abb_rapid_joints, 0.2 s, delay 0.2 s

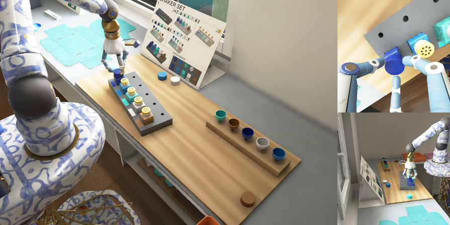R joints -71 46 -55 108 49 52 155, 445 225 115, 0 1 -100, -96 -28 -1, 40, tips 0 -28 146, 26 12 146, -21 18 146. Torso joints 506. Base. Camera -40 -661 798, 47 55 -69, 75 -66 -2
MoveAbsJ [-71.1,46.0,-55.1,108.4,48.8,52.3,155.4], vmax, fine, tool0;
g_MoveTo 40.4;
Set_thumb [0.0,-28.3,145.6];
Set_index [26.1,12.2,146.5];
Set_middle [-20.5,18.3,145.9];
Set_torso [505.5];
Set_base [0.0,0.0,0.0];

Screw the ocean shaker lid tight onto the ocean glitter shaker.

MoveAbsJ [-60.6,44.0,-47.5,101.7,40.2,52.6,123.5], vmax, fine, tool0;
g_MoveTo 52.3;
Set_thumb [0.0,-33.6,146.1];
Set_index [29.9,16.7,146.5];
Set_middle [-29.5,17.9,146.5];
